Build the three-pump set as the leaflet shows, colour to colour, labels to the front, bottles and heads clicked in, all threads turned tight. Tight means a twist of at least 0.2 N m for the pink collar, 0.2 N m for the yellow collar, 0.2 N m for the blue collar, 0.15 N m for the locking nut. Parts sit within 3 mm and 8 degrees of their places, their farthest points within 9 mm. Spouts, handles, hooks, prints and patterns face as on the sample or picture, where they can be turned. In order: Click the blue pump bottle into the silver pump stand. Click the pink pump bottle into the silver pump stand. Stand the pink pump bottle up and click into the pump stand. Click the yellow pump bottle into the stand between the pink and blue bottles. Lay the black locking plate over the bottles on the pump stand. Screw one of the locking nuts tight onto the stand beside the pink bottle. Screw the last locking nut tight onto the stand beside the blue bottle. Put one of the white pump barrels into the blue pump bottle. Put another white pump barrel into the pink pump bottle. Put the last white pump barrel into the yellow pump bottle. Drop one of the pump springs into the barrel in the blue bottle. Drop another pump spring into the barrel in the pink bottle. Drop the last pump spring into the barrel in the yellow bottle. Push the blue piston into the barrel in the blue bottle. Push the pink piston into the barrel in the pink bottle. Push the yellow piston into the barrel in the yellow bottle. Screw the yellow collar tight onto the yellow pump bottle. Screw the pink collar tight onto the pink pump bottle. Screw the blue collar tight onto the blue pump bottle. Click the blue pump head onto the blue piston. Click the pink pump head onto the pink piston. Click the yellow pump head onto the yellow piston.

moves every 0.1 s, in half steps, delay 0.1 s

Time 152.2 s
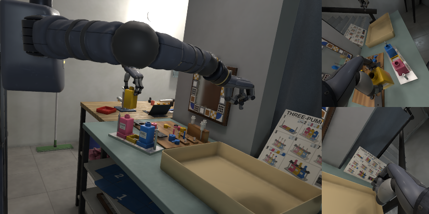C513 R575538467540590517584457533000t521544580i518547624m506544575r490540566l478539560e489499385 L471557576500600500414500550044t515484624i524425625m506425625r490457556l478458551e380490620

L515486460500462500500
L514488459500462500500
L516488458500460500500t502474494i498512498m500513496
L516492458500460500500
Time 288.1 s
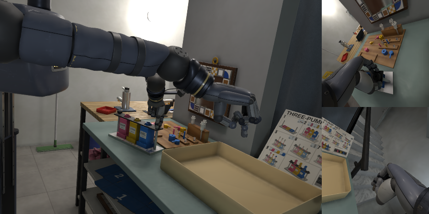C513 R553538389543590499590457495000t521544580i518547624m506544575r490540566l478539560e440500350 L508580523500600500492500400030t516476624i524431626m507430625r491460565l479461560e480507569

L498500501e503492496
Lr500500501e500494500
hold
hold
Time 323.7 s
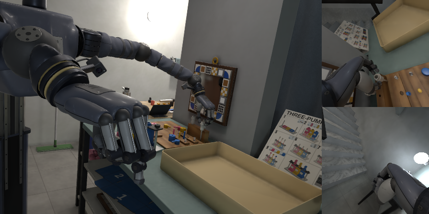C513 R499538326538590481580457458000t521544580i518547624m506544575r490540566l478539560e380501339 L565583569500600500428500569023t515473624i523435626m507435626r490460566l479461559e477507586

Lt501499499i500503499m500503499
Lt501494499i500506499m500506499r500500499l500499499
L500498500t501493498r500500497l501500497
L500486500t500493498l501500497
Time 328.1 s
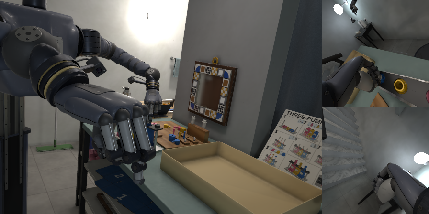C513 R499538326538590481580457458000t521544580i518547624m506544575r490540566l478539560e380501339 L497578532508599491493509599010t515467624i524442625m507442625r490457556l478458551e432510603

Lt501500500i499500500m500501500
Lt500501500i500498500m500498500
Lt500502500i500497500m500497500
Lt500503500i500496500m500495500
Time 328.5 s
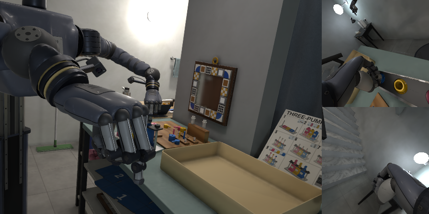C513 R499538326538590481580457458000t521544580i518547624m506544575r490540566l478539560e380501339 L497578532508599491493509599012t515468624i523440625m507441625r490457556l478458551e432510603

Lt500509500i500491500m500490500r500501502l500501501
Lt500511500m500491500r501503503l501502505
Lr500502506l500501503
Lt500501500i500498500r500501504l501502504
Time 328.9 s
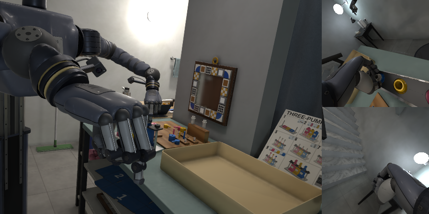C513 R499538326538590481580457458000t521544580i518547624m506544575r490540566l478539560e380501339 L497578532508599491493509599029t515476624i524432625m507432625r490459558l478459553e432510603

Ll501502503
L500492500r500500502l501501503
L500478500r500500502
L509464509502498504500r500500502l500500502
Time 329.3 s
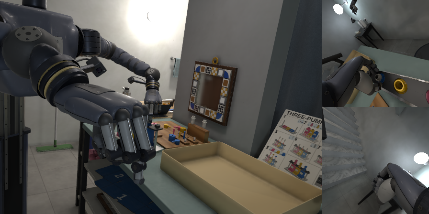C513 R499538326538590481580457458000t521544580i518547624m506544575r490540566l478539560e380501339 L497577532508599491493509599032t515477624i524430625m507430625r490460562l479461557e432510603

L527456526506492508500r500500502
L546464546510484511500r500500502
L564484561510474511500e526494498
L572498573509468509500r500500501e521502498
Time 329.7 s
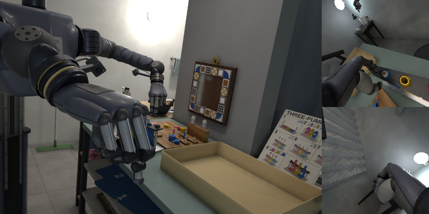C513 R499538326538590481580457458000t521544580i518547624m506544575r490540566l478539560e380501339 L502569537504600496486505599032t515477624i524430625m507430625r490460565l479461559e434509603

L573504575505464504500
L571506576501464502500
L569506577500464500500
L571504576502464499500
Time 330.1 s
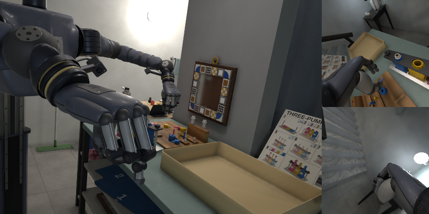C513 R499538326538590481580457458000t521544580i518547624m506544575r490540566l478539560e380500339 L518570553499600499461500592032t515477624i524430625m507430625r490460566l479461559e438509603

L572506573502464499500
L572506573502464499500
L571506576502464499500
L571506576502464499500e537502489
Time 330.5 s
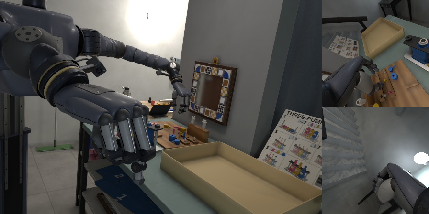C513 R499538326538590481580457458000t521544580i518547624m506544575r490540566l478539560e380500339 L533571570499600499438500578032t515477624i524430625m507430625r490460566l479461559e445508601

L571506576502464499500
L568508570501468497500
L563512564500476500500
L547516550502486499500
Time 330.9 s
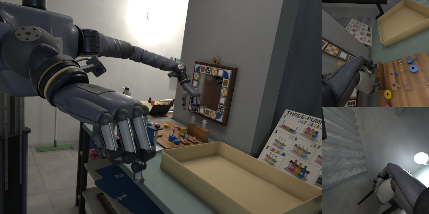C513 R499538326538590481580457458000t521544580i518547624m506544575r490540566l478539560e380501339 L547572584500600499421500562032t515477624i524430625m507430625r490460566l479461559e455507599

L529520530
L512518514502498499500
hold
L500502500
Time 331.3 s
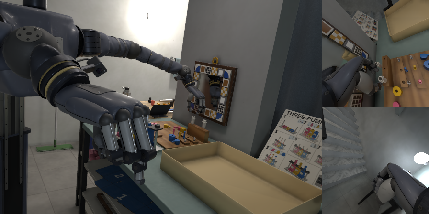C513 R499538326538590481580457458000t521544580i518547624m506544575r490540566l478539560e380501339 L556576593500600500416500554032t515477624i524430625m507430625r490460566l479461559e463506595

L499500498
hold
hold
L500514500
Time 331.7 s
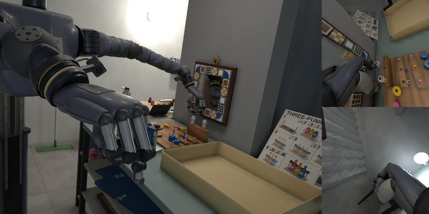C513 R499538326538590481580457458000t521544580i518547624m506544575r490540566l478539560e380501339 L556576593500600500416500554032t515477624i524430625m507430625r490460566l479461559e463506595

L499528503
L499532503
L500526500
hold
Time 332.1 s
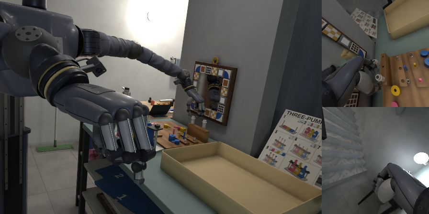C513 R499538326538590481580457458000t521544580i518547624m506544575r490540566l478539560e380501339 L556582594500600500416500554032t515477624i524430625m507430625r490460566l479461559e465506594

L500504500
hold
hold
Lt500497500i500504500m500503500
Lt500489500i500511500m500511500
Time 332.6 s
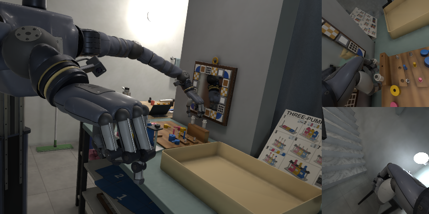C513 R499538326538590481580457458000t521544580i518547624m506544575r490540566l478539560e380501339 L556583594500600500416500554032t515477624i524430625m507430625r490460566l479461559e466506593

hold
Lt500492500m500505500
Lt500501500i500501500
Lt500497499i499502499m500502499r500500499
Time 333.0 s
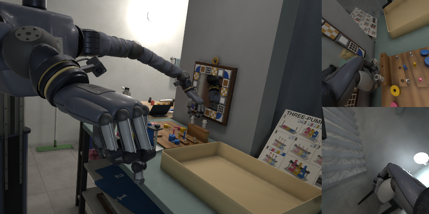C513 R499538326538590481580457458000t521544580i518547624m506544575r490540566l478539560e380501339 L556583594500600500416500554015t515469624i524440626m507438625r490460566l479461559e466506593

L500498500t500495498i499503498m499503498r500500497l501499498
L500484500t501493498i500504499m499504499
L500464500r500500497l501500497
L500436500t500493499i500503500m500505499r500500497l500500498
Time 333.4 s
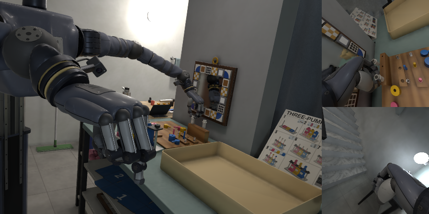C513 R499538326538590481580457458000t521544580i518547624m506544575r490540566l478539560e380501339 L556581594500600500416500554013t515468624i523441625m506439625r490460563l479461558e465506594

L495414498500502500500t500492498i499503499m500505498l500500498
L482404491500506500500t500490498i499504499m500507498r500500497l500500498
L465408485500512500500t500490497i499505499m500508497l501499498
L441430474500522500500r500499497l501499498e447518519
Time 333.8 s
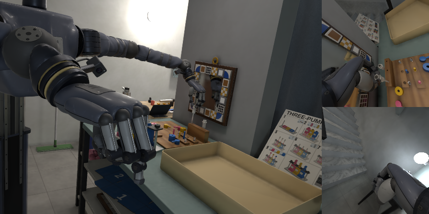C513 R499538326538590481580457458000t521544580i518547624m506544575r490540566l478539560e380501339 L555565593500600500417500556011t515467624i523442625m506439626r490460560l479461555e459506597

L421454465498532501500t501490497l500499498
L411472459498536501500
L409482455501538502500
L409488455499540503500t501491497r500499499l500499499
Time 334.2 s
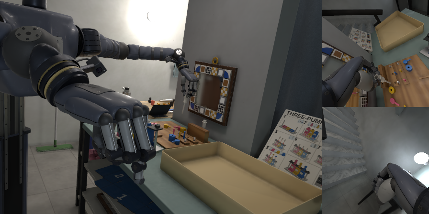C513 R499538326538590481580457458000t521544580i518547624m506544575r490540566l478539560e380501339 L542553587501600500428501569010t515467624i524443625m506439626r490459558l479460552e446510601

L407492456498540501500
L406494454498540501500
L406494454498540501500r499499499
L409494455496540502500e453516500
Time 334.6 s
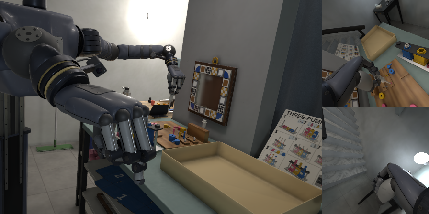C513 R499538326538590481580457458000t521544580i518547624m506544575r490540566l478539560e380501339 L519551577501600501454500589010t515467624i523443625m506439626r490458557l478459551e433512603

L408496453497540504500e456518498
L408496453499540503500
L406494454498540501500
L406494454496540502500
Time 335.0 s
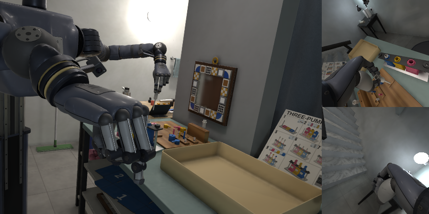C513 R499538326538590481580457458000t521544580i518547624m506544575r490540566l478539560e380501339 L499549568501600501481499598010t515467624i523443625m506440626r490458556l478458551e422516603

L406496454497538504500
L409500455498532501500e451512489
L417504458498524501500e452516487
L441510470496514502500
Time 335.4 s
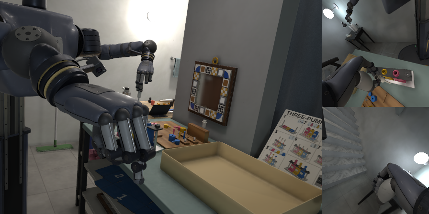C513 R499538326538590481580457458000t521544580i518547624m506544575r490540566l478539560e380501339 L479548558501600501507499600010t515467624i523443625m506440626r490458556l478458551e411517601

L467514484
L486512491m499509496r500499499
L496506497
hold
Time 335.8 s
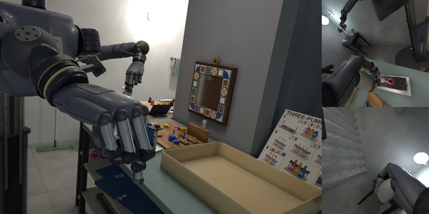C513 R499538326538590481580457458000t521544580i518547624m506544575r490540566l478539560e380501339 L471551554501600500513500599010t515467624i523443625m506440626r490458556l478458551e405519599

L500500500
hold
hold
L498516501490500498500
L496536502481500499500
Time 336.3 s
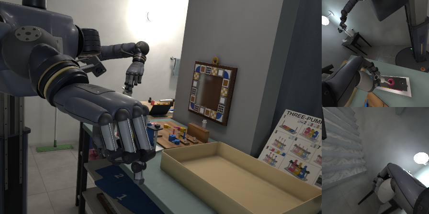C513 R499538326538590481580457458000t521544580i518547624m506544575r490540566l478539560e380501339 L471551554500600499513501599010t515467624i523443625m505440626r490457556l478458551e404519599

L496550502486500498500
L498558501493500499500e488522490
L500558500e492518493
L500554500e495498498
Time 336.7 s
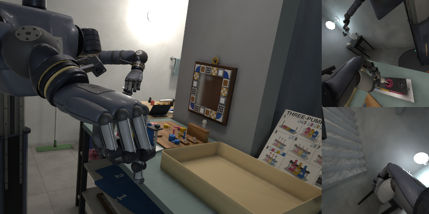C513 R499538326538590481580457458000t521544580i518547624m506544575r490540566l478539560e380501339 L470561554501599490513510599010t515467624i523443625m505440626r490457556l478458551e401524597

L500544500e498476505
L500534500e503466510
L500528500e506464511
L500528500499500498500e506470508
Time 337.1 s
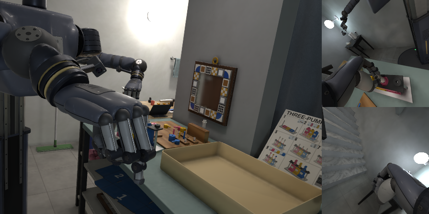C513 R499538326538590481580457458000t521544580i518547624m506544575r490540566l478539560e380501339 L470571554501599489513510599010t515467624i523443625m505440626r490457556l478458551e401520598

L500528500e510476506
L500526500e507484505
hold
L500504500
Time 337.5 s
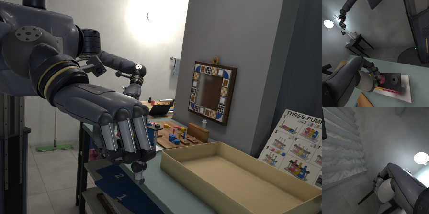C513 R499538326538590481580457458000t521544580i518547624m506544575r490540566l478539560e380501339 L470577554501599489513511599010t515467624i523443625m505440626r490457556l478458551e402515599

hold
hold
Lt500493498i500502499m500507496
Lt500498500i500501500m500502499
Lt500501500i500499500m500499500
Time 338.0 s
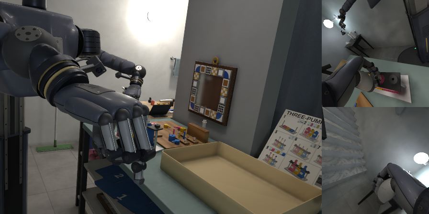C513 R499538326538590481580457458000t521544580i518547624m506544575r490540566l478539560e380501339 L470578554502599489513511599010t515467624i524444625m506440626r490457556l478458551e402515599

Lt500502500i500498500m500498500
Lt500503500i500496500m500496500
Lt500504500i500495500m500495500
Lt500510500i500489500m500492500r500502504l500501502
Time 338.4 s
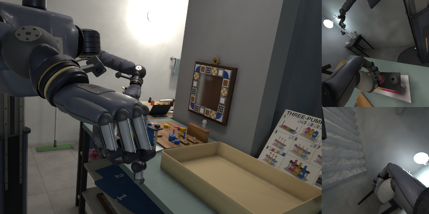C513 R499538326538590481580457458000t521544580i518547624m506544575r490540566l478539560e380501339 L470578554502599489513511599014t515469624i524442625m506439626r490457556l478458551e402515599

Lt501511500r500501504l501502505
Lt500505500r500502507l500501504
Lt500499500m501499500
L500498500r500500503l500500502
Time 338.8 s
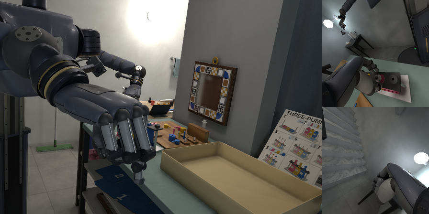C513 R499538326538590481580457458000t521544580i518547624m506544575r490540566l478539560e380501339 L470578554502599489513511599034t515479624i524431625m506430626r490459561l478460555e402515599

L500484500r500500502
L505470502503498501500r500500502
L534472509507488501500r500500502l500500502
L560484516510478502500
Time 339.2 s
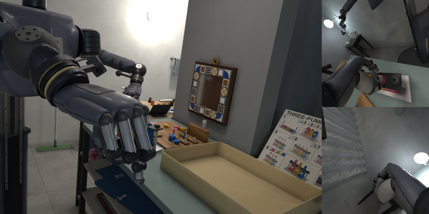C513 R499538326538590481580457458000t521544580i518547624m506544575r490540566l478539560e380501339 L471574554501599490513510599032t515477624i524430625m507430626r490460564l478460557e402514600

L566494518511470503500r500500501
L558500515509464504500l501500501
L548500513507462501500
L542498512505462502500l501501501e510500502
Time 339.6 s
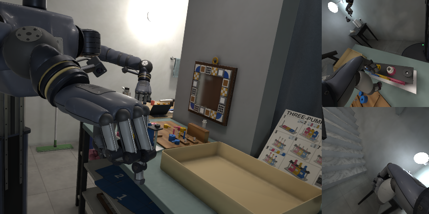C513 R499538326538590481580457458000t521544580i518547624m506544575r490540566l478539560e380501339 L483572558500600497492503600032t515477624i524430625m507430626r490459566l478460559e410512602

L541498510503462501500
L544502511502462499500
L543502514502462499500
L543500514500462500500
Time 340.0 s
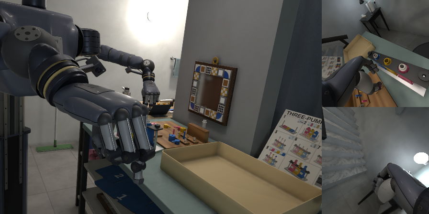C513 R499538326538590481580457458000t521544580i518547624m506544575r490540566l478539560e380500339 L493572560500600500463500593032t515477624i524430625m507430626r490460566l479461560e412511602

L542500512499462498500
L542500512501462497500
L542500512502460499500e513496502
L543500514500460500500e517494502
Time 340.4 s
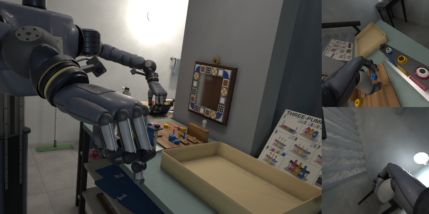C513 R499538326538590481580457458000t521544580i518547624m506544575r490540566l478539560e380500339 L501572562500600500441500581032t515477624i524430625m507430626r490460566l479461560e415509603

L543500514500462500500
L542500512500462500500
L542500512500462500500
L542500512500462500500
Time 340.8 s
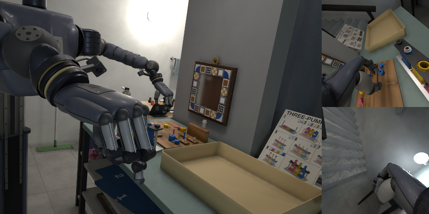C513 R499538326538590481580457458000t521544580i518547624m506544575r490540566l478539560e380500339 L512573566499600500418500558032t515477624i524430625m507430626r490460566l479461560e420507603

L542500512502462499500e528496501
L542500512502460499500
L542500512499460498500
L543500514499462498500
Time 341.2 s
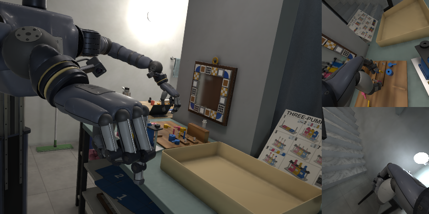C513 R499539326538590481580457458000t521544580i518547624m506544575r490540566l478539560e380501339 L520573568500600500407500536032t515477624i524430625m507430626r490460566l479461560e426505604

L543500514500462500500
L542500512500460500500
L542500512500460500500
L542500512500462500500e542512494
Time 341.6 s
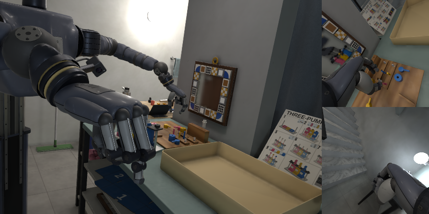C513 R499538326538590481580457458000t521544580i518547624m506544575r490540566l478539560e380501339 L530573571500600500400500503032t515477624i524430625m507430626r490460566l479461560e434505603

L542500512502462499500
L542500512502460499500
L543500514500460500500
L543500514500462500500
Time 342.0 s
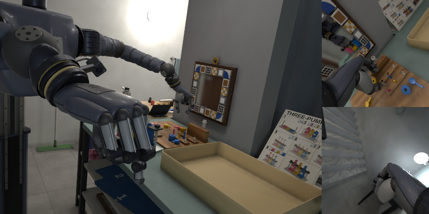C513 R499538326538590481580457458000t521544580i518547624m506544575r490540566l478539560e380501339 L540573574500600500403500474032t515477624i524430625m507430626r490460566l479461560e444507602

L542500512500462500500
L542500512500462500500
L542502512500462500500
L542502512502462499500
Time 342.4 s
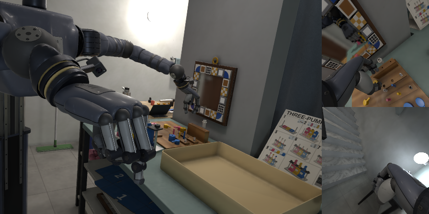C513 R499538326538590481580457458000t521544580i518547624m506544575r490540566l478539560e380501339 L549573576500600499415500448032t515477624i524430625m507430626r490460566l479461560e456506598

L545500513503462501500
L549500513500462500500
L558502517500464500500
L564506519500470500500
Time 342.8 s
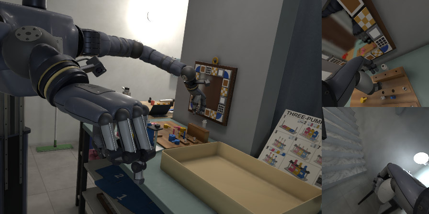C513 R499538326538590481580457458000t521544580i518547624m506544575r490540566l478539560e380501339 L559573579500600500433500426032t515477624i524430625m507430626r490460566l479461560e470504591

L549516513500482500500
L527522508502492499500
L509514504
L501504502
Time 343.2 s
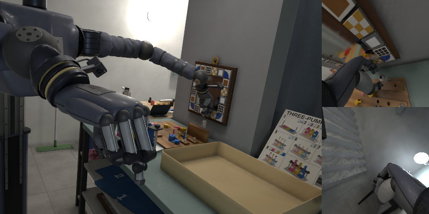C513 R499539326538590481580457458000t521544580i518547624m506544575r490540566l478539560e380501339 L570576582500600500446500416032t515477624i524430625m507430626r490460566l479461560e481504583

hold
hold
hold
L500514500
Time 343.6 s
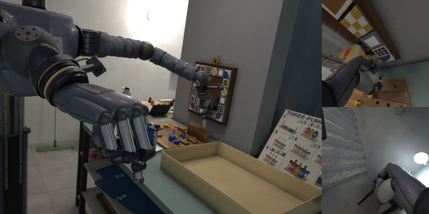C513 R499538326538590481580457458000t521544580i518547624m506544575r490540566l478539560e380501339 L570577582500600500445500416032t515477624i524430625m507430626r490460566l479461560e481504583

L500528500
L501532502
L501526502
L499514498
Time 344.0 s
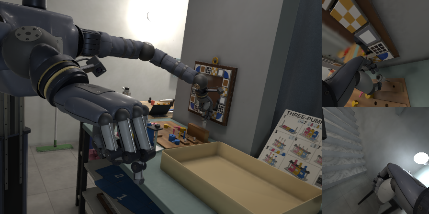C513 R499538326538590481580457458000t521544580i518547624m506544575r490540566l478539560e380501339 L570582583500600500446500416032t515477624i524430625m507430626r490460566l479461560e482505581

L499504498
hold
hold
Lt500497500i500504500m500505500
Lt500489500i500511500m500511500
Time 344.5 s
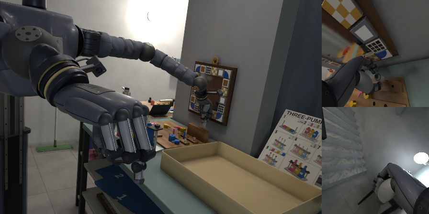C513 R499538326538590481580457458000t521544580i518547624m506544575r490540566l478539560e380501339 L570584582500600500445500416032t515477624i524430625m507430626r490460566l479461560e483506581

Lm500506500
Lt500497501i500506500m500506500
Lt500501500i500501500m500502499
Lt501496498i499502499m499504498r500500499l500500499
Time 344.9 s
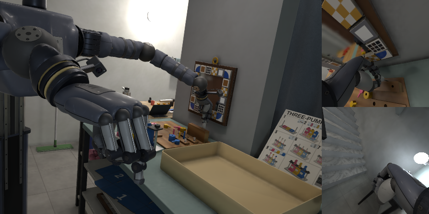C513 R499538326538590481580457458000t521544580i518547624m506544575r490540566l478539560e380501339 L570583582500600500445500416016t515469625i524439626m507438626r490460566l479461560e483506581

L500498500t501493497i499503498r500500497l500500497
L500484500t501492498i499504499m500504499e497492504
L500464500r500500497l501500497e493486508
L498438501t500494499r500500497l501499498e489486513
